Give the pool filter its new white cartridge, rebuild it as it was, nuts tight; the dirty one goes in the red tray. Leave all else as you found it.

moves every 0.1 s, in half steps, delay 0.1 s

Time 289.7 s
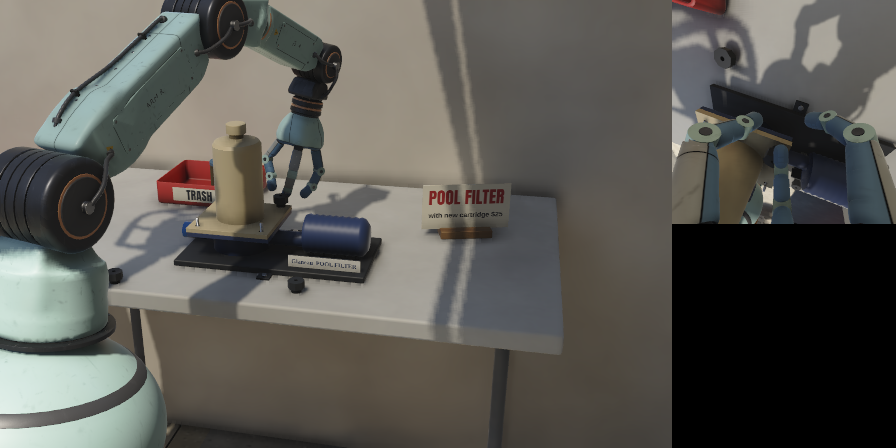C523 R477635625478597486587513452047t500464646i531518647m478508643e450548561

R488504471m490510504
R479502479m488508504
R472500489m487504503
R469500499m486499503
R471502512m490495501
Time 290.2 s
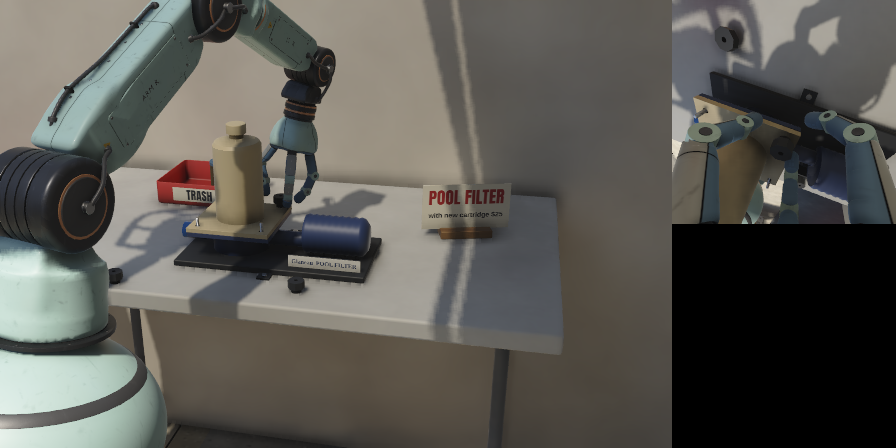C523 R474636619478597486587513453057t500464646i531518647m474527646e449541558

R477502520m495492500
R480500520m502493500
R481500513m505491499
R488500505m506494499
Rm504497499
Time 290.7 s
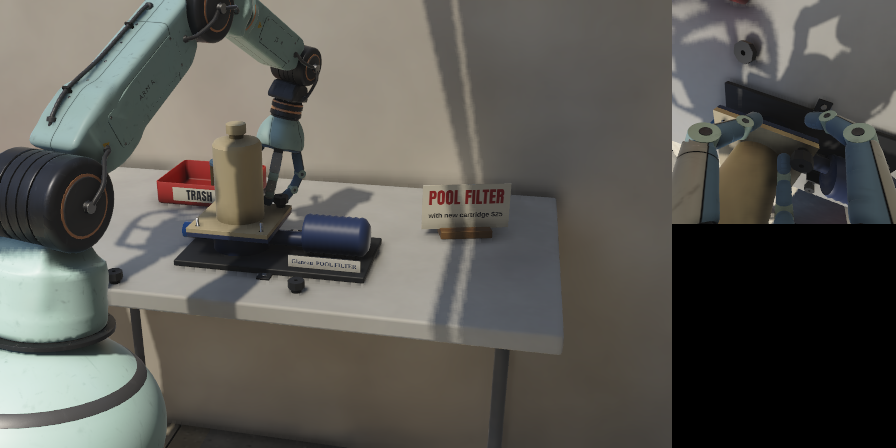C523 R467636623478597486587513452058t500464646i531518647m465519647e446541560

hold
hold
R514500512
R527500521
R530502521m501501500
R531502514m504502500
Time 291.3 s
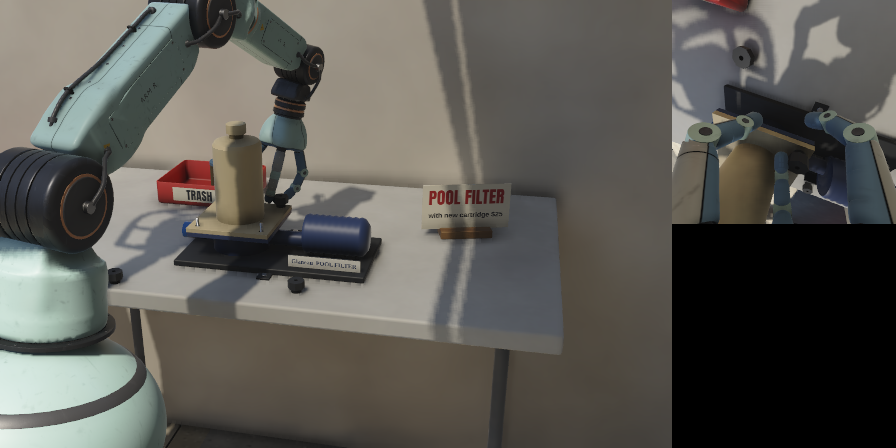C523 R469636625478597486587513452058t500464646i531518647m464514647e447545561

R533500502m506508500
R533502492m505511501
R527504481m502514501
R518506473m497515502
R505504470m493512502
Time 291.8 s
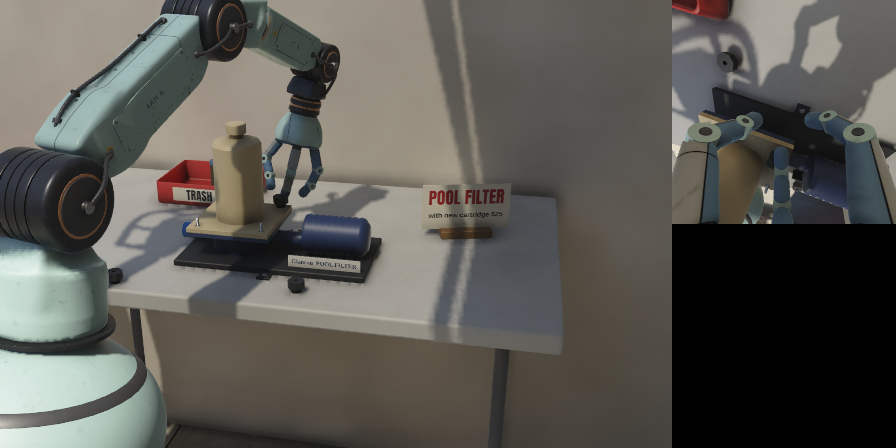C523 R476635626478597487587513452050t500464646i531518647m475510644e450548562

R495500472m492506502
R486500477m496498501
R479500484m499495500
R474500493m500495500
R473498503m501495499
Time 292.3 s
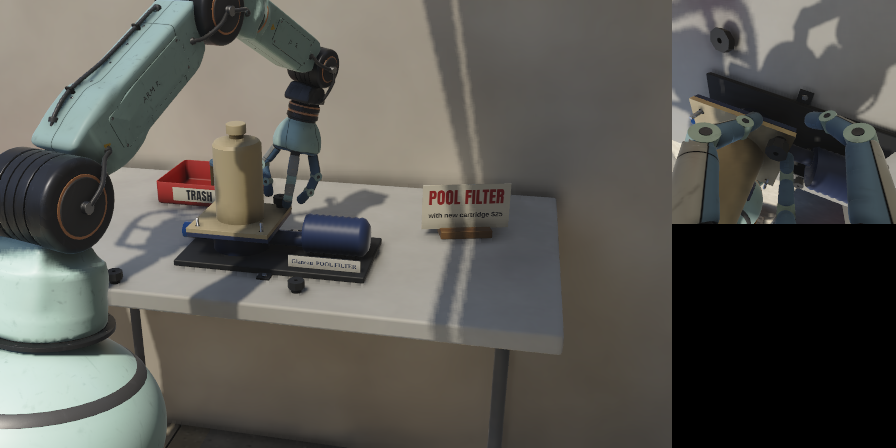C523 R475636619478597487587513452058t500464646i531518647m468523647e449542558

R476500516
R479500524m503493499
R489500530m505491499
R502500531m508491498
R513500527m511494498
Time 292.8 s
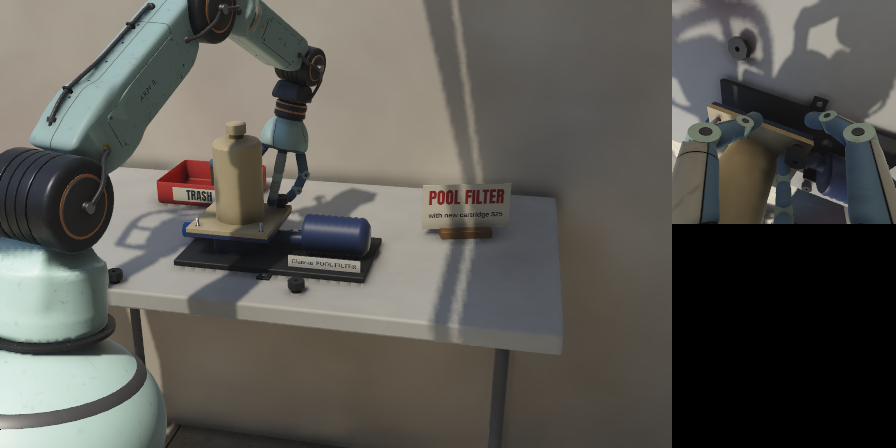C523 R469636622478597486587513452060t500464646i531518647m462519647e447542560

R523502523m511495498
R530502511m511501499
R534504498m508506500
R530504487m504509501
R523504477m500512502
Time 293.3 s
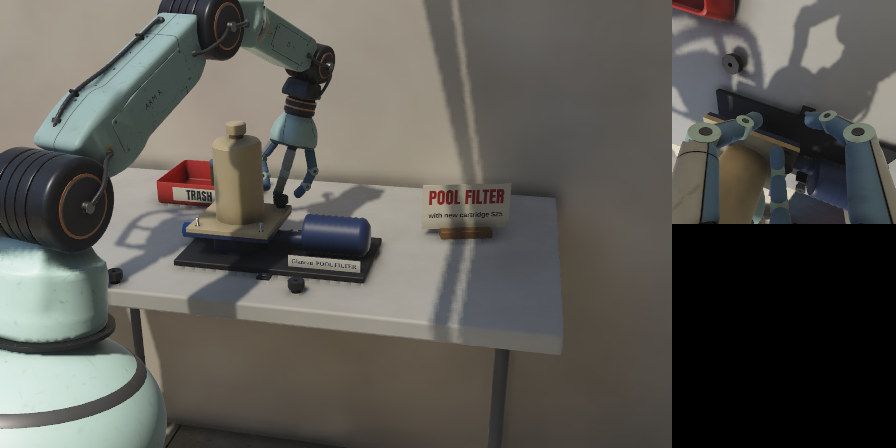C523 R473636627478597486587513452051t500464646i531518647m472506644e449549562

R509504471m495511503
R499504470m491510503
R488502474m489507503
R477500480m490505502
R471500491m489502502
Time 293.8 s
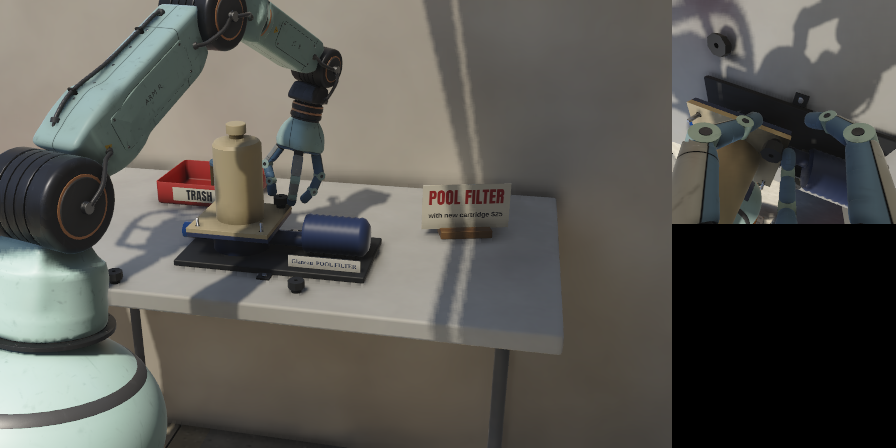C523 R476636620478597487587513452053t500464646i531518647m476521646e450544559

R470500501m491498501
R475500513m495495501
R479500521
R479500518m502494500
R481500515m505492499
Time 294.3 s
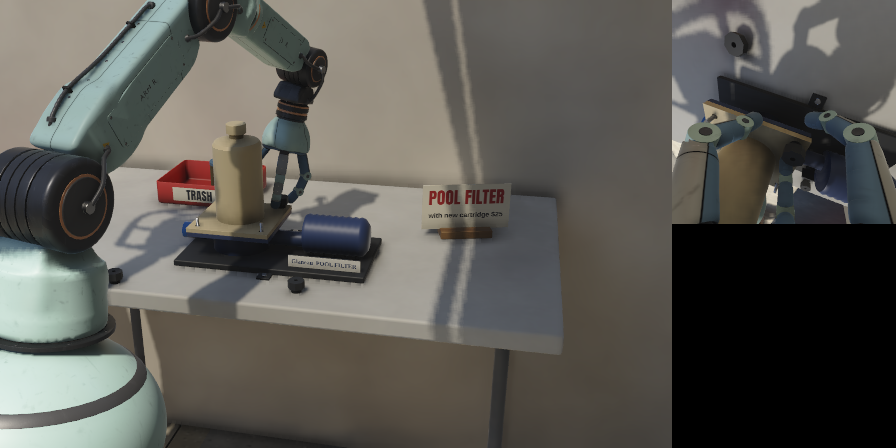C523 R470636621478597486587513453062t500464646i531518647m461525648e447541559

R499500528m507493498
R520502541m505498499
R540502533
R553502509m503503500
R553502480m502504500
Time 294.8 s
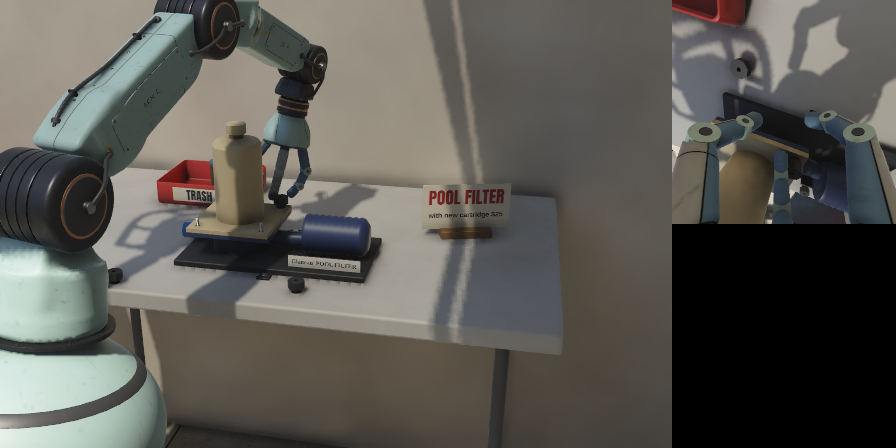C523 R471636629478597486587513452055t500464646i531518647m467514646e448550563

R538502459m500506500
R509498460
R484498467m499501500
R474500478
R475500483m498498501
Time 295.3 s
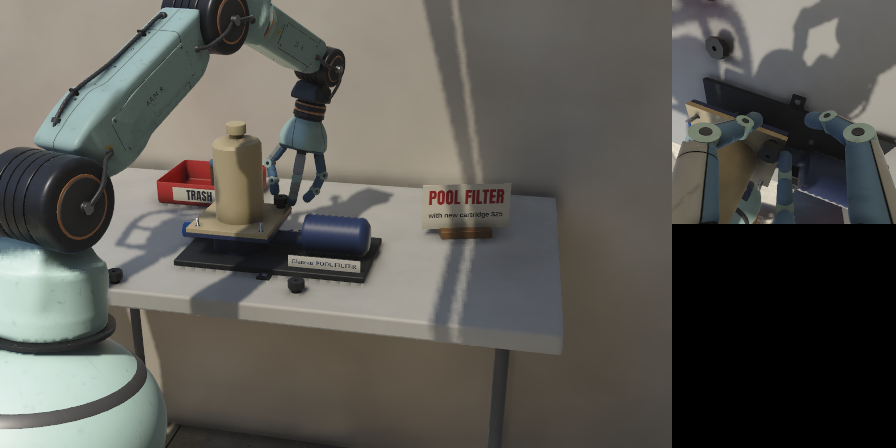C523 R477636621478597487587513452055t500464646i531518647m471520646e451545559

R471500493m497497501
R469500502
R474502514m500494500
R477502523m502492499
R476502521m505489499
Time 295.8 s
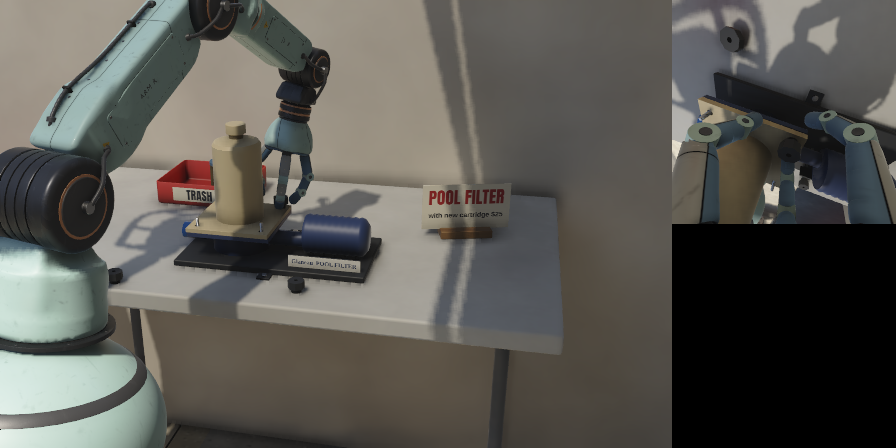C523 R471636619479597486587513453061t500464646i531518647m465526648e447541558

R478500516m507489498
R488498508m507492498
Rm501500500
R500500500m500504500
Rm499504501
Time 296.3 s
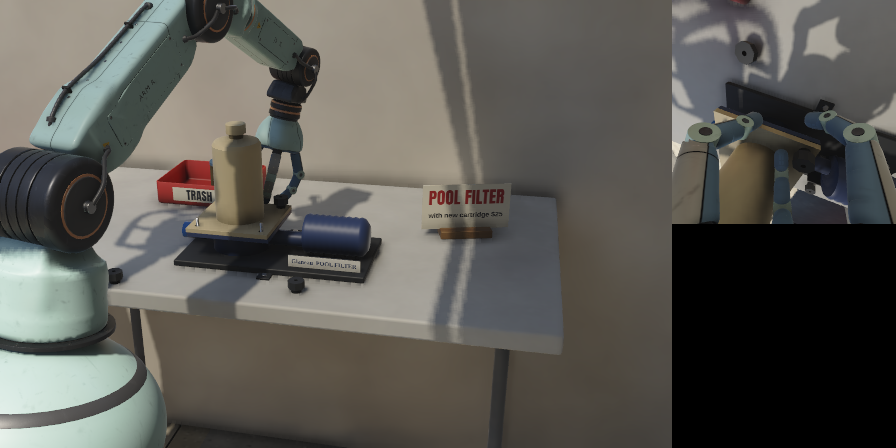C523 R467636623478597486587513452054t500464646i531518647m470514646e446541560

R502500504
R511500523m499501500
R524502540
R540502530
R553502509
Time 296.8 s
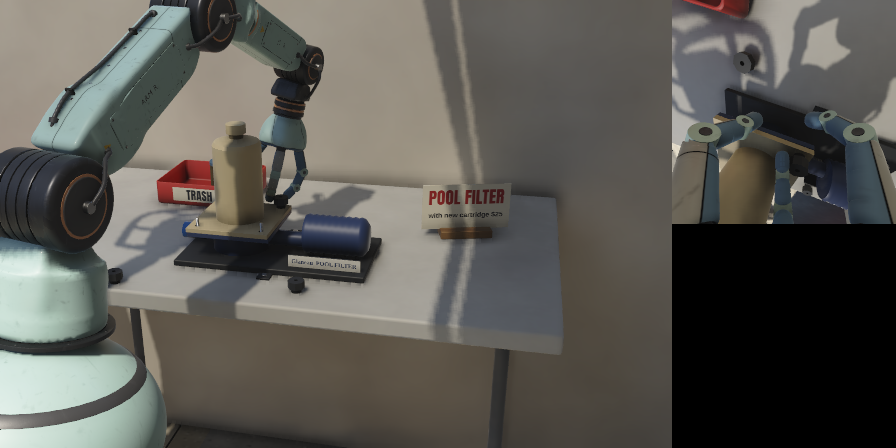C523 R468636626478597486587513452056t500464646i531518647m468516647e447547563

R551502481
R537502461m500506501
R509500460m499503501
R484498467m500501500
R474500475m500499500
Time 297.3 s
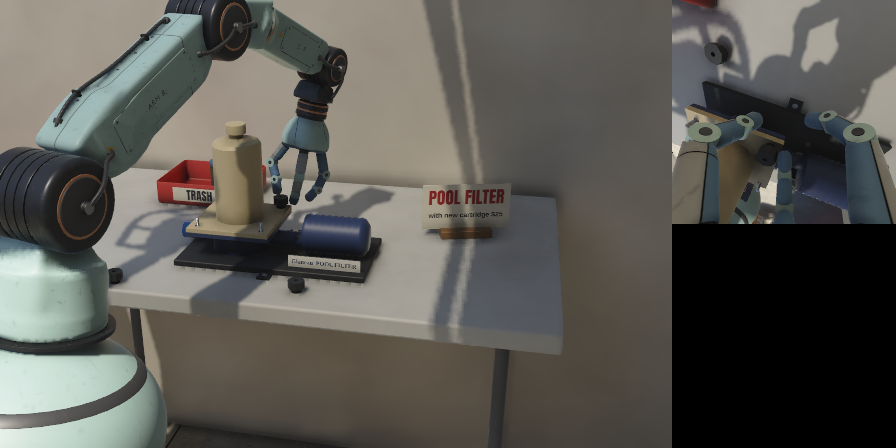C523 R479637622478597487587513452056t500464646i531518647m469519647e451547560

R473500482
R473500495m498496500
R469500505m498496500
R471500515m495490500
R472500520m494485501
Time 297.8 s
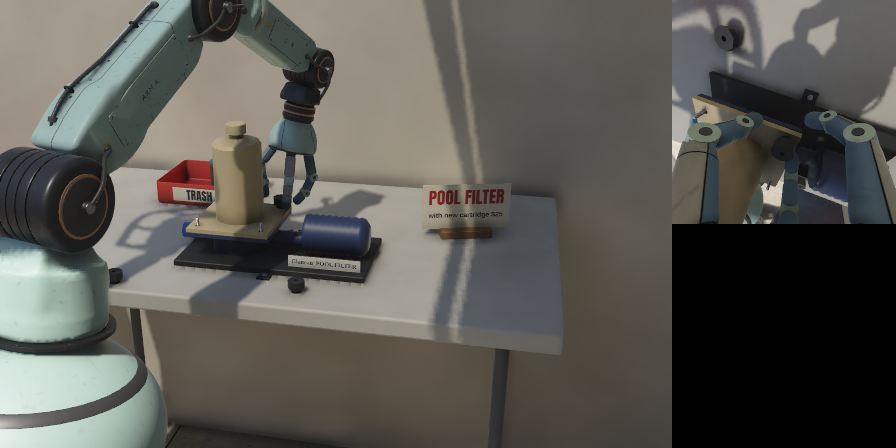C523 R473636619479597487587513453058t500464646i531518647m473530646e448541558

R472502520m495479500
R472502520m499474500
R484502534m503469499
R503502548m507465498
R528502543m516464496
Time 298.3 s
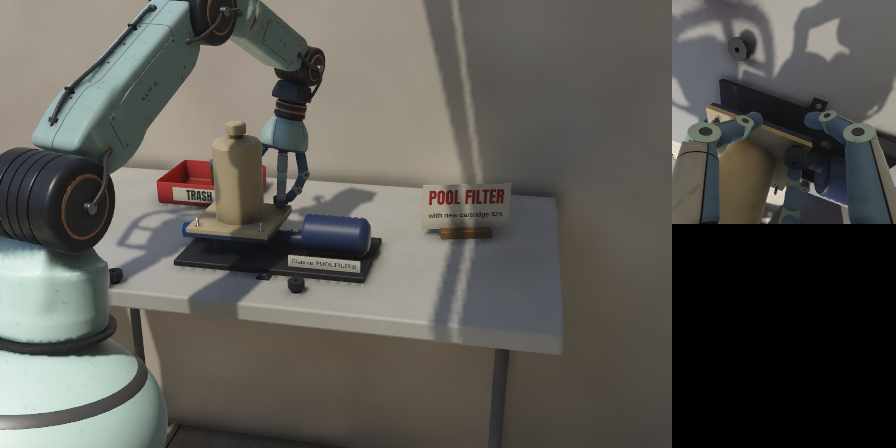C523 R469636623479597486588512454070t500464646i531518647m456537648e447544561

R546498524m529464494
R545494500m540466492
R537492482m550472489
R515490476m554479487
R494492479m553486485
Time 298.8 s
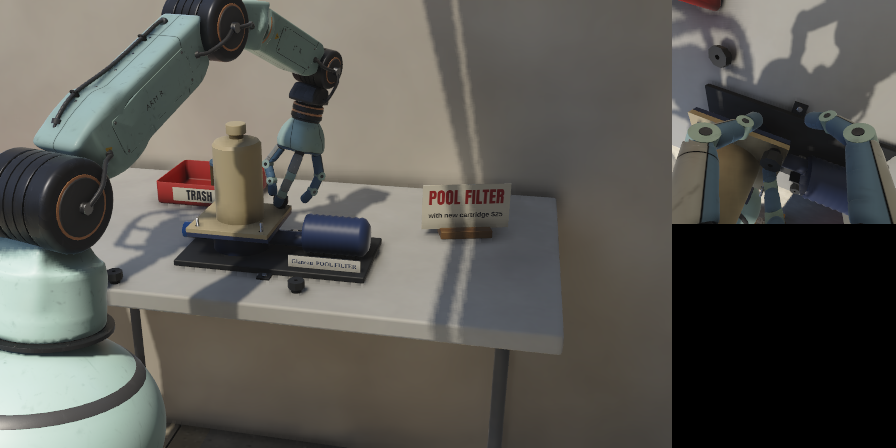C523 R477638623478597487587513452072t500464646i531518647m441509646e451548561

R484492488m548491485
R480492496m542493485
R476494506m537493485
R476496516m533492486
R478496526m530490486
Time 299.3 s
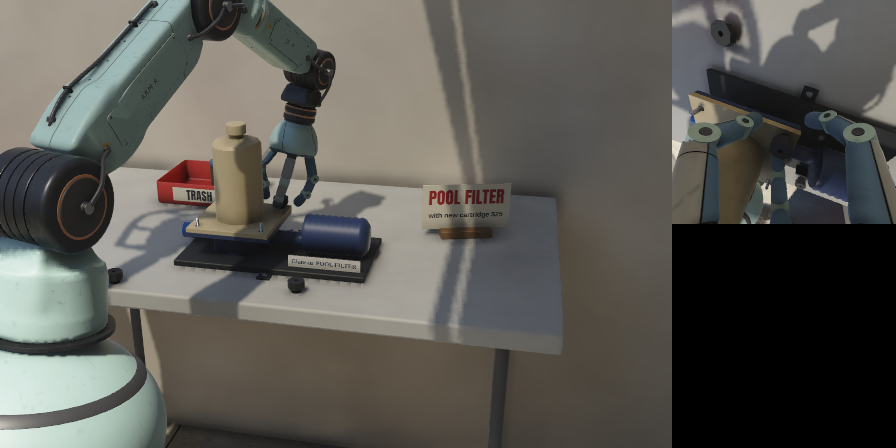C523 R473637617478597487587513453054t500464646i531518647m469511645e448540558

R478498534m528488486
R478500534m528484486
R478500526m530480486
R487500502m530475486
R500500482503498500500m530472486
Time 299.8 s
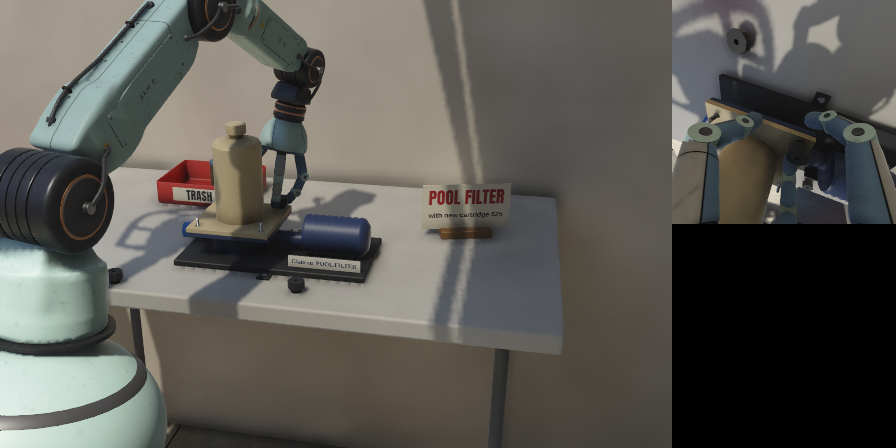C523 R468636620478597486587512452060t500464646i531518647m469528646e446541559

R513498479503488497500m521483488
R516498485504476495500m505496498
R514496491505470494500m496503504
R512496492507470495500t500504500i496498500m497505509
R512498489505470494500m491510513
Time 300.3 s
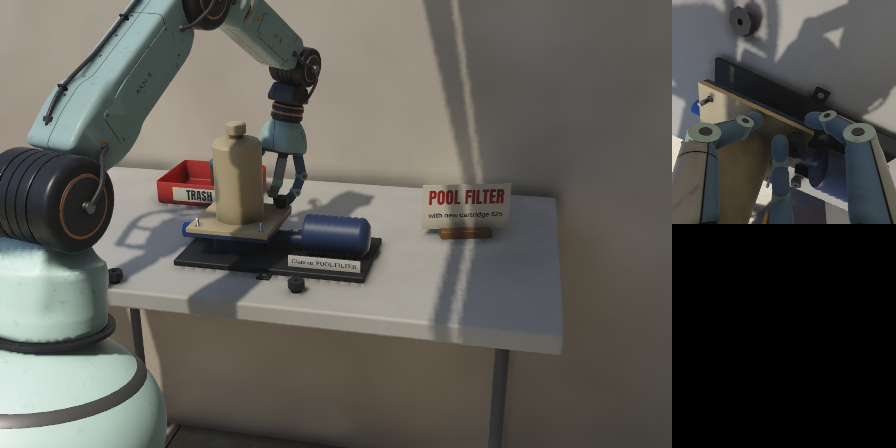C523 R470636616483598486593511466035t500464646i531518647m496497632e445536556

R515498489505470494500t500504500i496498500m490512513
R515500489505470494500t500504500i496498500m491513512
R516498488505472494500t500504500i496498500m492513511
R516498488503484497500t500504500i496498500m493514511
Rt500504500i496498500m493515512
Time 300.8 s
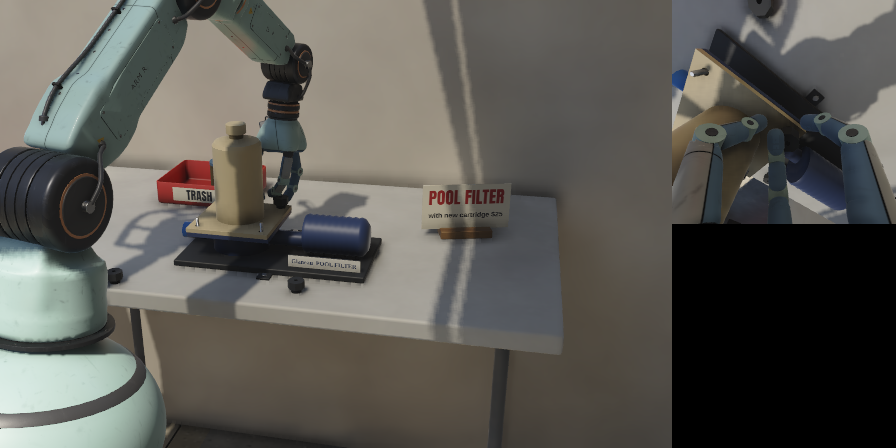C523 R472635615492599488599507493031t500470646i525515646m501489635e443532554

Rt500504500i496497500m493515512
Rt500504500i496497500m494515511
Rt500505500i496497500m493516511
Rt500505500i496498500
Rt500506500i496498500
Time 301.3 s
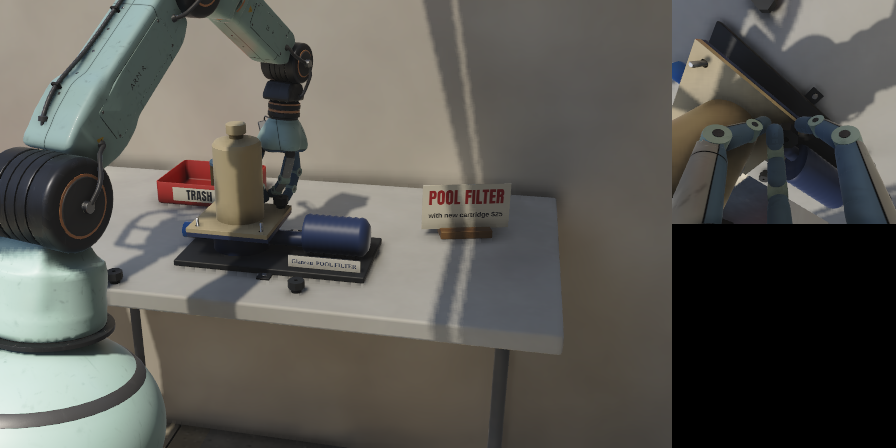C523 R472635614492599489600507495026t500475647i519511647m505486636e443532553

Rt500507499i499500500
Rt500508499m492516510
Rt500509499
Rt500509499
Rt500511498
R511504496t500512497
Rt500513497
R511504496498504499500t500513497
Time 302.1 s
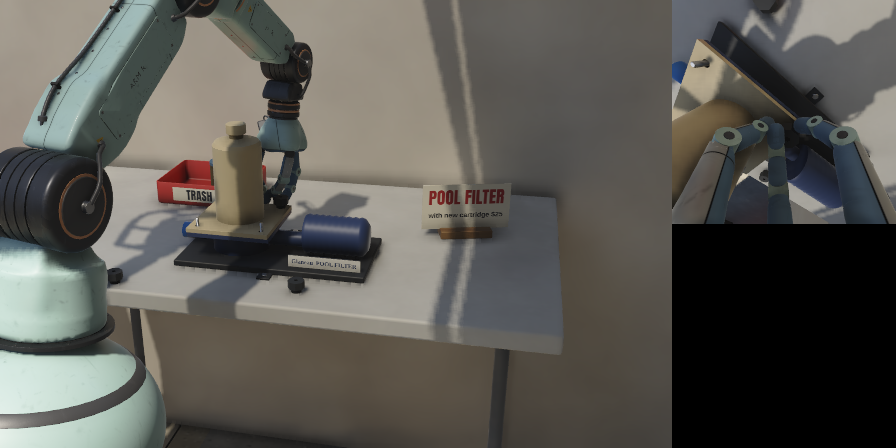C523 R472635614492599489600508495022t500479650i519511647m505487637e443532553

R511504496498518499500t500514496
R513504498498532499500t500515496
R514504496500538500500t500516496
R514504496500542500500t500514494i494497498m495512507
R515506498498542499500t500514493i493497497m496512506
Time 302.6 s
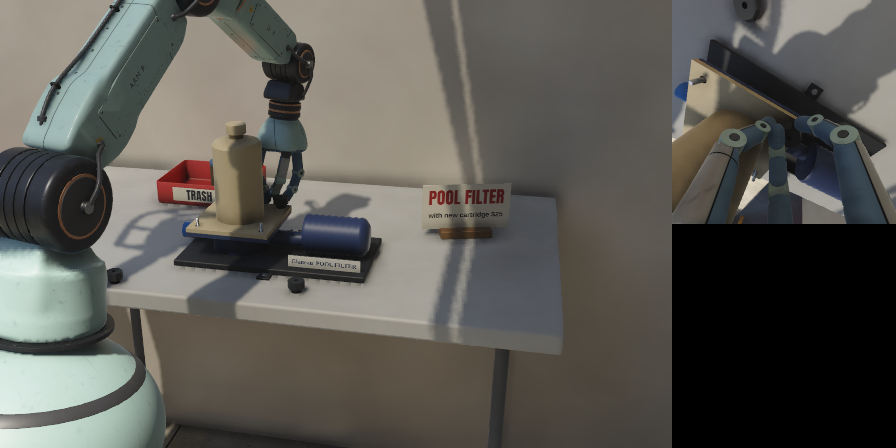C523 R472634614489599491596508473021t500481652i521510647m505488638e444531553

R515506498498542499500
R515506498498542499500
R517506496498542499500m497512507
R517506496498542499500
R517506496498542499500
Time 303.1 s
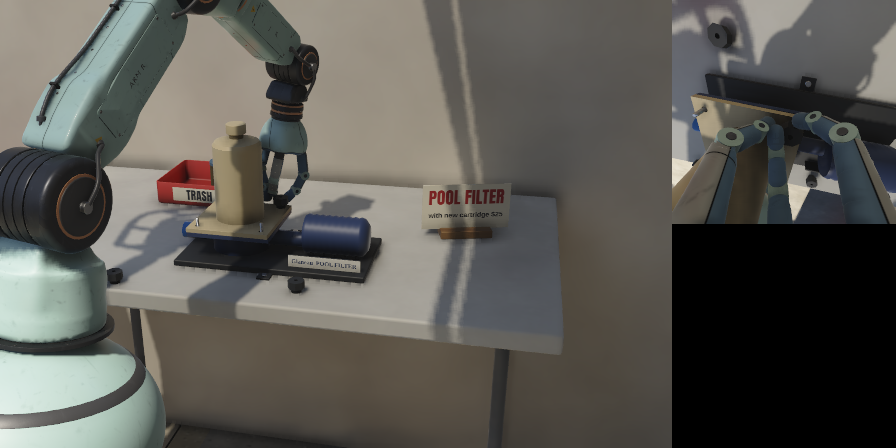C523 R472634614487599495580508440022t500479651i523506647m503487638e444530552

R517506496498542499500
R518506495500538497500
R518506495500524497500
R518506495498510499500t500515494
Rm499512505
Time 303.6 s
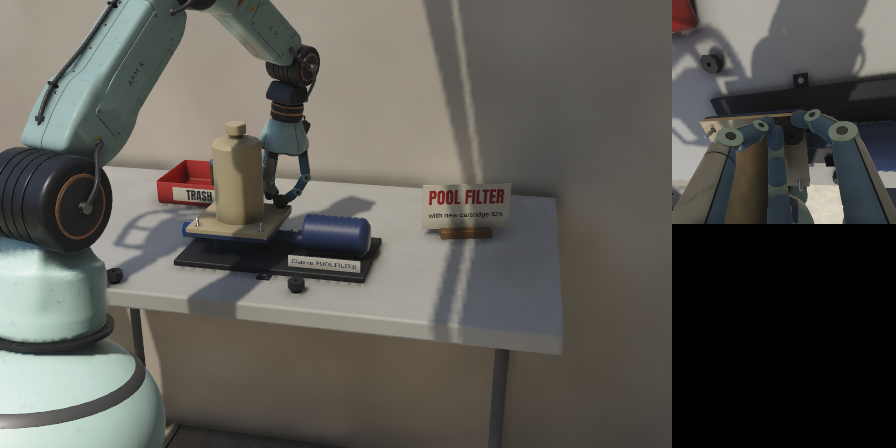C523 R471634614486599499561508421023t500479651i524504647m502488639e444529550

hold
Ri490503498
Rt500516494
Rt500515494i493500498m497508504
R515506492t500509496i495501499m491511506
R515504492t500500496i500504499m481518507
Rt500495496i504506500m475522507
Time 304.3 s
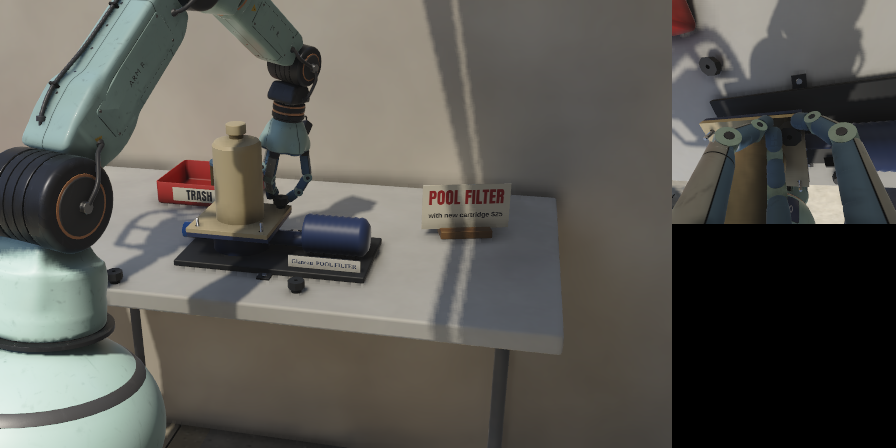C523 R472634614486599499560507421023t500477651i522505647m499487639e445529550

Rt500495497i504508501m475526508
Rm478528507
Rm483525505
Ri500501500m498510502
Rm505501501
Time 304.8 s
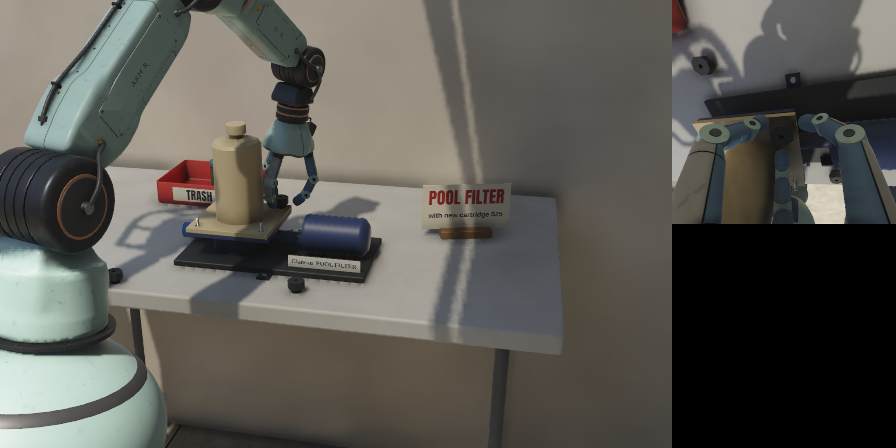C523 R474635613486599498560507420046t500472647i524514647m468517646e445529550

Rm508497500
hold
R500500500500490500500m503498500
R499500502500474500500m501498500
R499500502500464500500
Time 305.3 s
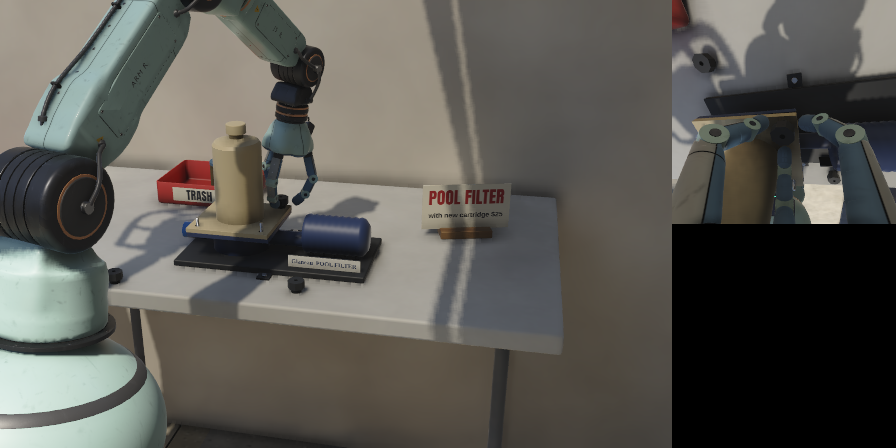C523 R474635613486599497564507423041t500472647i524514647m476515647e445529550

R499500502500462500500
R499500502500462500500
R500502500500460500500
R500502500500460500500
R499500502502462501500
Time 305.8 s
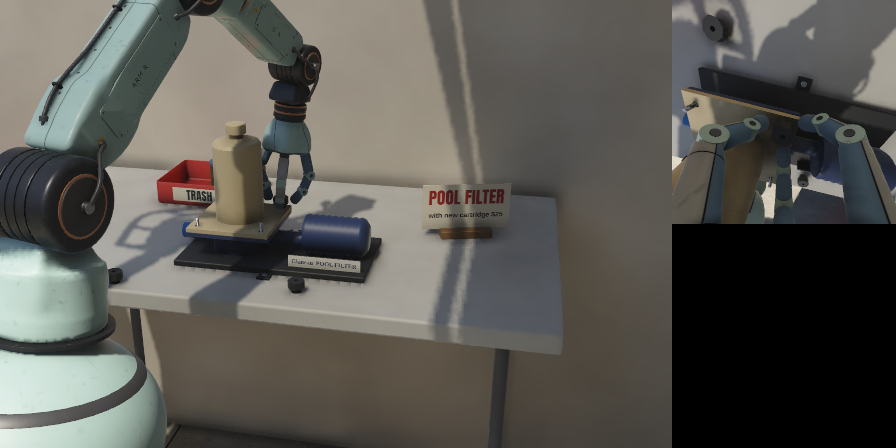C523 R474635613488599493587507452040t500472647i524514647m476514647e445531552

R499500502500462500500
R500500500500460500500
R499502502500460500500
R500502500500462500500
R498500499500472500500
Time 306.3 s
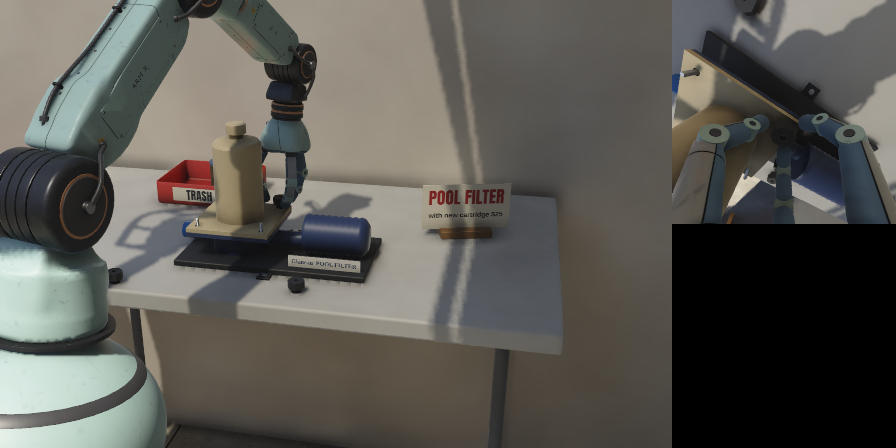C523 R473635614492599489599507487040t500472647i524514647m476514647e444532553

hold
R500500500500498500500
hold
Rt500502500i498499500m502499500
Rt500506500i495497500m505497500
Rm505497500
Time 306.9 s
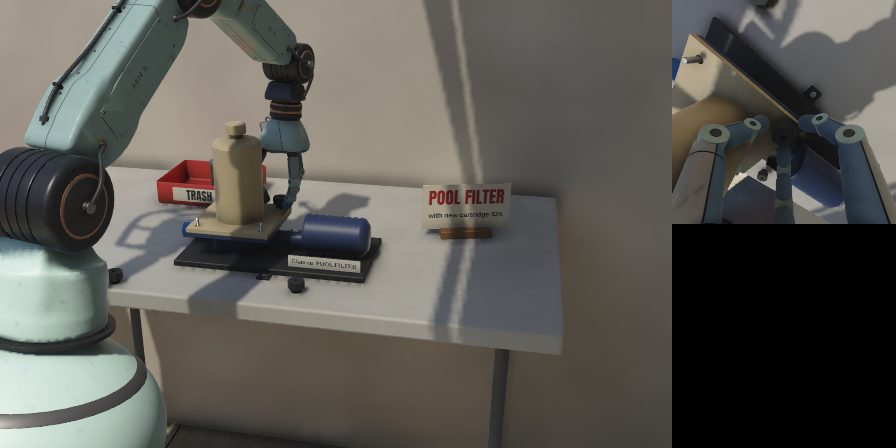C523 R473635614493599488600507496038t500473647i523513647m476513647e444532553

Rt500506500i495497500m505497500
Rt500506500i495497500m505497500
Rt500506500i495497500m505497500
Rt500501499i499500499m506497499
Rt500508496i490495495m509495495
Rt500517491i478488487m521488487
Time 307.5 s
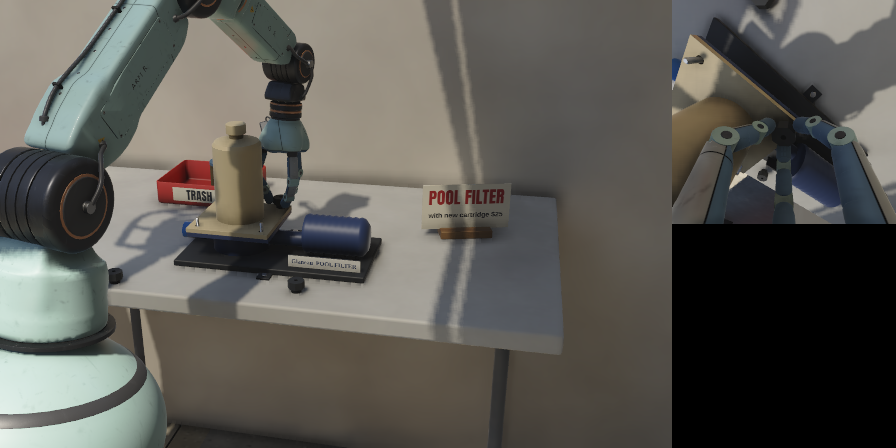C523 R473635614493599488600507495025t500480648i518510648m482510648e444532553

Rt500520490i475486485m523487485
Ri477487486
hold
Rt500518491
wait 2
R500498500500516500500
R501498498500532500500
R501500498500540500500
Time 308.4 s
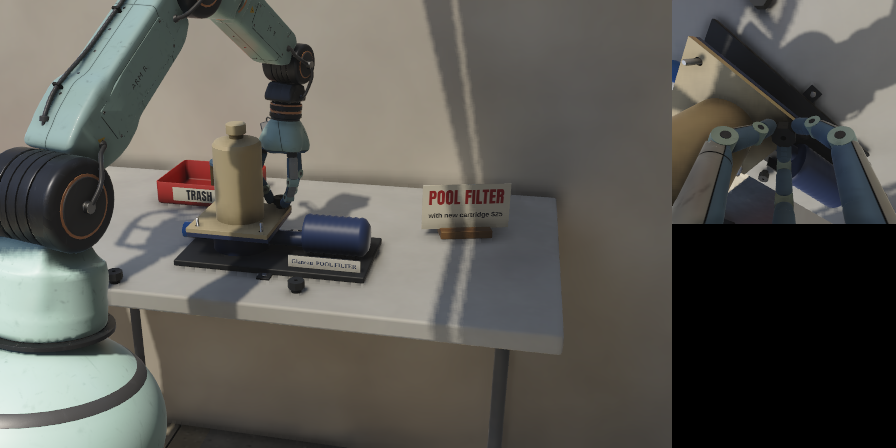C523 R473635614492599489599507491022t500482646i517508646m484510647e444532553

R500500500500540500500t500520489i472489483m523483483
R502498501500540500500t500523487i468490480m524480481
R502498501500540500500t500525486i465489478m525478479
R502498501500540500500i464490478m524476479
R502498501500540500500i464491477
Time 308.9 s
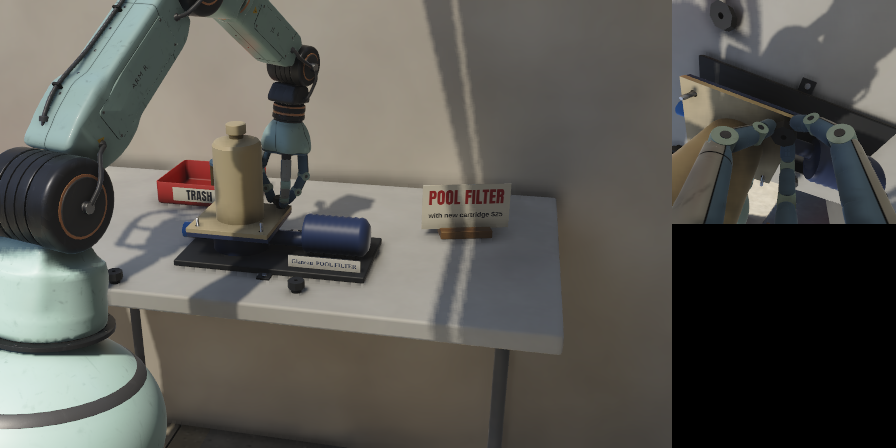C523 R473635613489599492590507456022t500482646i519505646m488513645e445531552

R502498501500542500500m521474480
R502498501500542500500
R502498501500542500500i463492477m520472479
R502498501499538502500
R503498503499524502500i462494477m519470479
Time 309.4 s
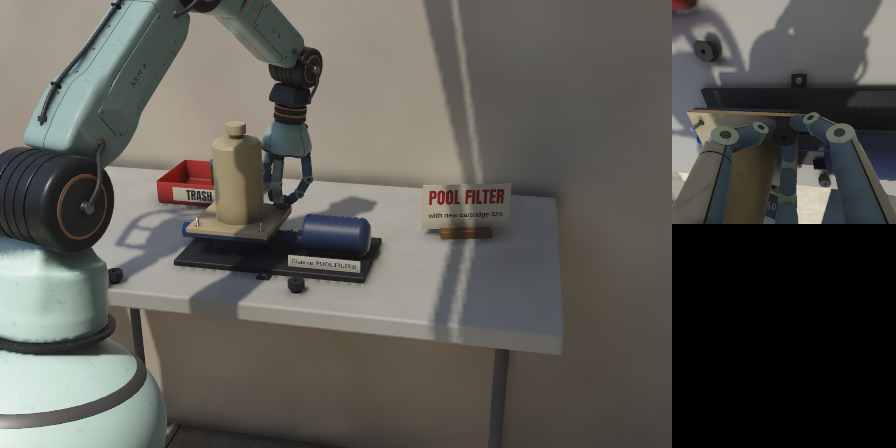C523 R473635613487599497568507427022t500482646i520505646m489514645e445529550

R503498503500512500500
Rt501525485i462496477m518469479
hold
Rt501520490i469494483m517475484
Rt500507497i490498496m506492496
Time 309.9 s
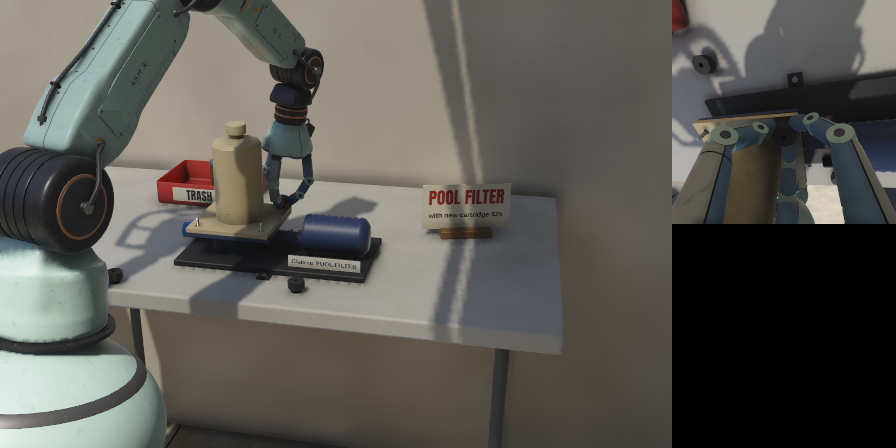C523 R473635613486599498560507420022t500481646i520504646m489514645e445529550

R502496501t500499500i501500500m499500500
Rt500497500i502502500m497501500
R503496503t500495500i503503500m495502500
Rt500492499i505507500m490501500
Ri503507500m489501500
Rt500497500i501506500m492498501
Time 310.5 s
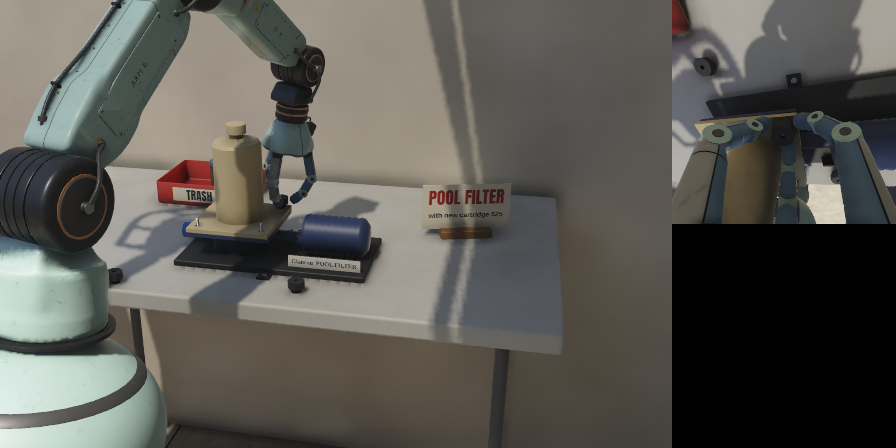C523 R474635613486599499559507420036t500473646i524509646m482516646e445529550

hold
hold
R498494499i500501500m500499500
R500486500
R500474500
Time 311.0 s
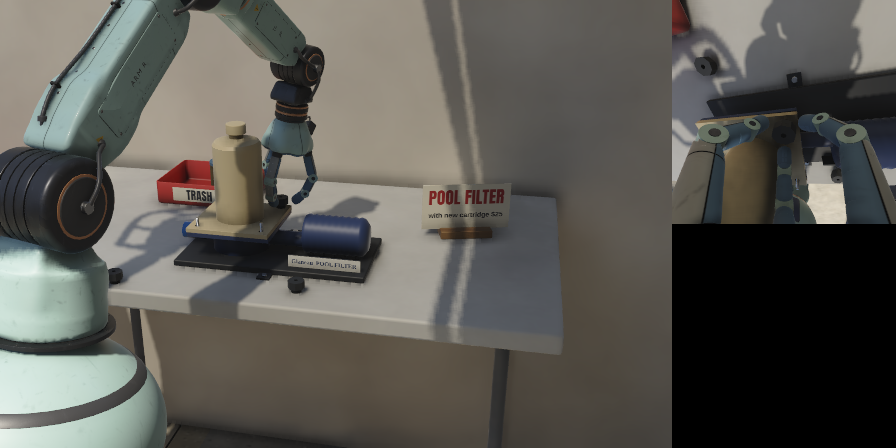C523 R474634613486599499559507420040t500472647i525513646m476515647e445529550

R500466506500498500500
R499466526500488500500
R496476550500476500500
R483506571500470500500
R470538580500468500500
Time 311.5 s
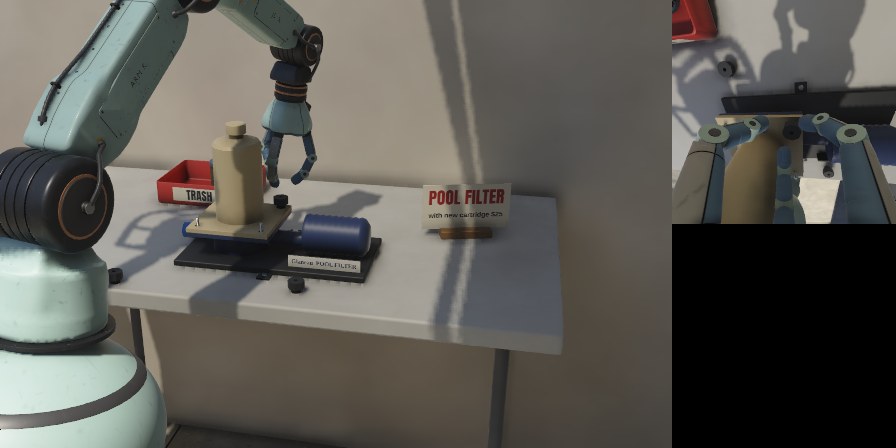C523 R473627621486599497568507427040t500472647i525514646m476514646e444530551

R453554578500468500500
R441556568501468498500
R427556556501466498500
R422550543502468501500
R434538527502476501500
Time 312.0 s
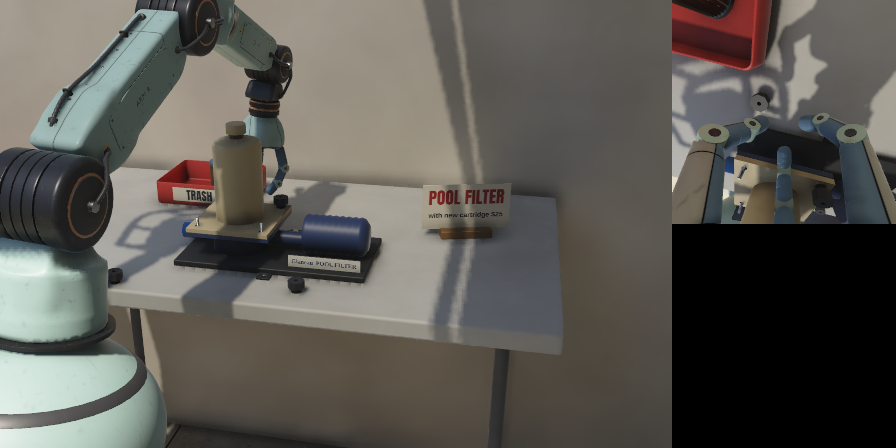C523 R458641639489599492587506451040t500472647i525514646m476514646e440547566

R454524513502484501500
R475512505500490500500
hold
hold
hold
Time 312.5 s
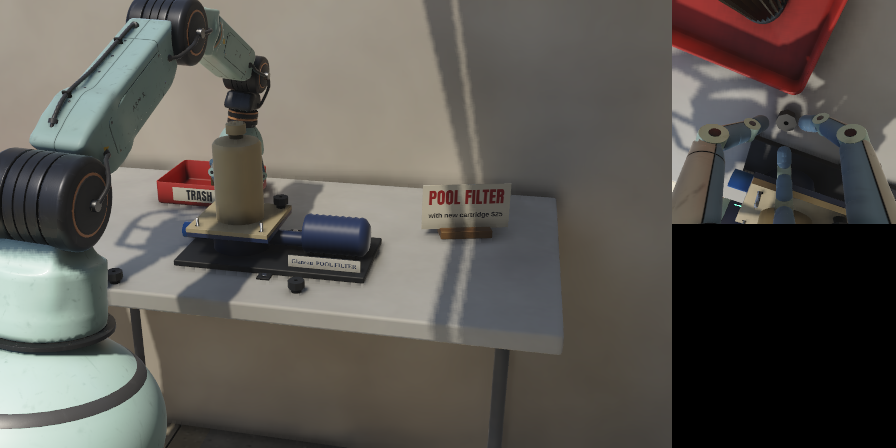C523 R449645642489599491592507461040t500472647i525514646m476514646e435552570

R500500500
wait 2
R501514498
R501526498t500505500i496498500m504497500
R500532500
R500530500t500505500i496498500
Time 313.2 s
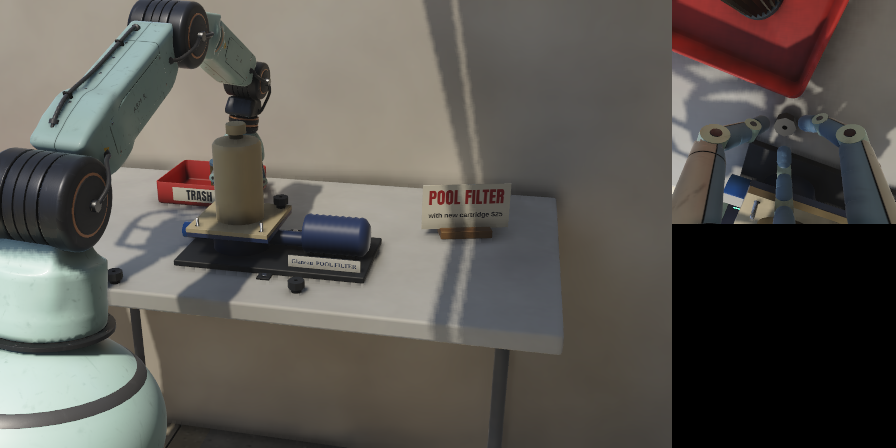C523 R449649642489599491592507461036t500475647i523513646m477513646e435553570

R500522500t500505500i496498500m504498500
R500510500t500505500i496498500m504498500
R500502500t500505500i496498500m504498500
Rt500501500i499499500m502499500
Rt500506497i493496496m507496496
Rt500512494i485491492m515491492
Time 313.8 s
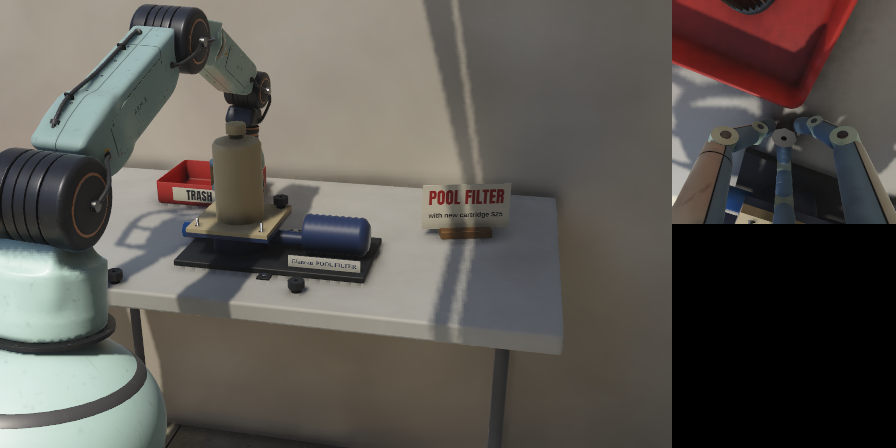C523 R449653642489599491592507461026t500481647i519511647m481511647e435555571

Rt500516492i480488488m520488488
Ri481489489
hold
R500496500m518489490
R500488500
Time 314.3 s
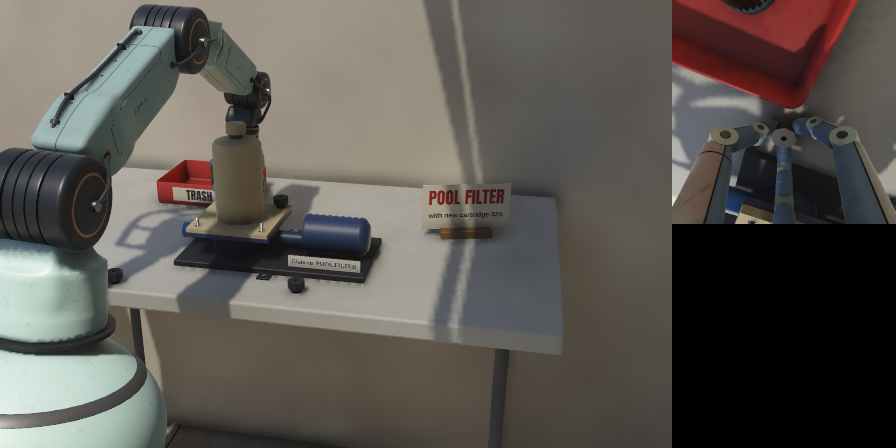C523 R449653642489599491592507461022t500482646i517510646m483510646e435555571

R500478500
R500470500
R500474500503488500500
R498480499503476500500
R500480497503468500500
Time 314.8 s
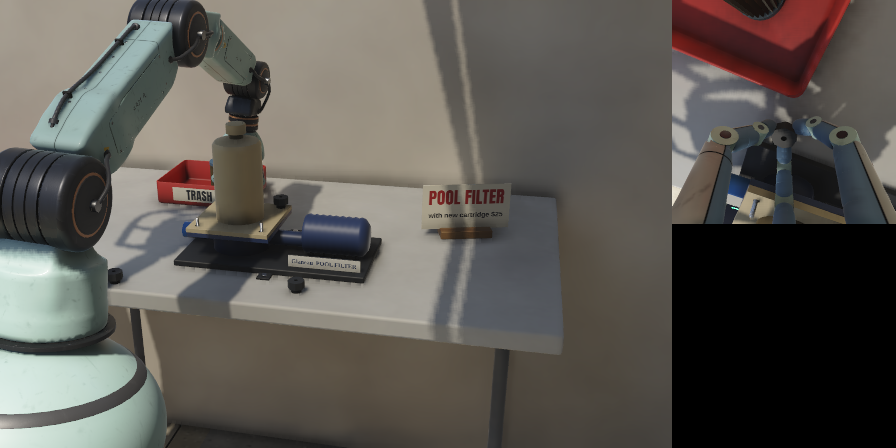C523 R449648642489599491592507462022t500482646i517510646m483510646e435552570

R498480496503466500500
R498478493501464498500
R497478492503464497500
R498480490504464498500
R498482487503464500500
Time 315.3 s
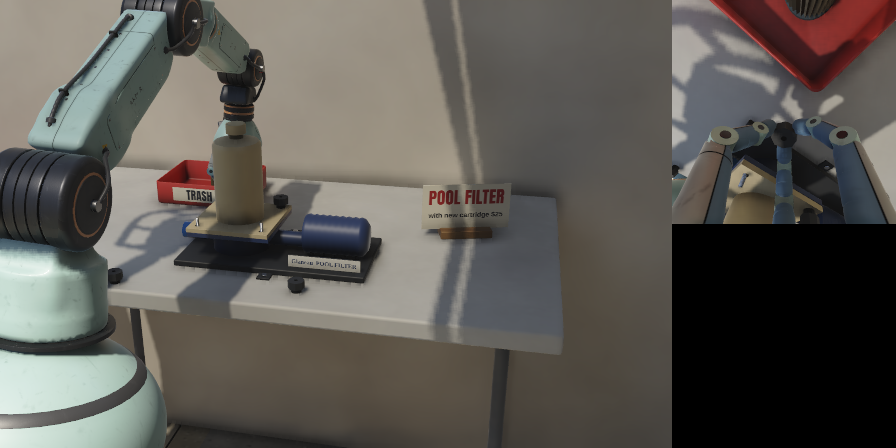C523 R449642640493599491600506493022t500482646i517510646m483510646e433547568

R496482486500464500500
R496482486501464498500
R496484486501464498500
R495484485501462498500
R495486482498462499500
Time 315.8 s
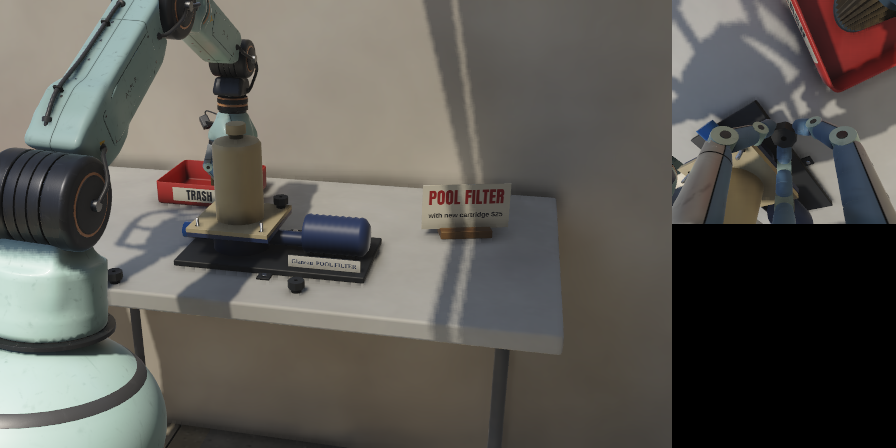C523 R448637637497600492596505526022t500482646i517510646m483510646e432540564

R495486482498464499500
R496486483500464500500
R496486483500464500500
R496488483498464499500i482488490m517489490
R495486482498464499500
